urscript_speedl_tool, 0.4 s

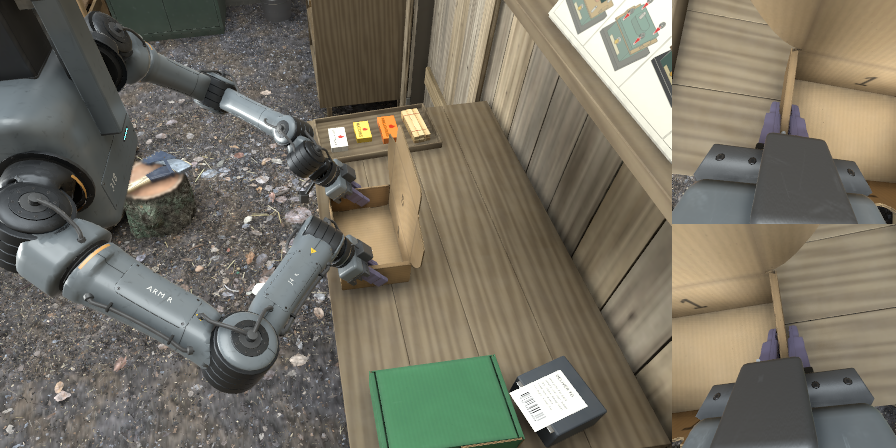R 57 945 641, 64 77 5, 13 -4 -99, 16. L 25 931 879, 63 77 11, 11 5 -99, 14. Base. Camera 989, -3 76 65, 100 5 0

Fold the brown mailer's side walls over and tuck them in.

speedl(in_tool([-0.012, 0.010, 0.014, -0.22, 0.01, -0.11]), a=5) # right
rq_move(216) # right
speedl(in_tool([-0.023, -0.012, 0.046, 0.15, 0.00, 0.15]), a=5) # left
rq_move(221) # left
set_base([-0.001, 0.000, 0.000])
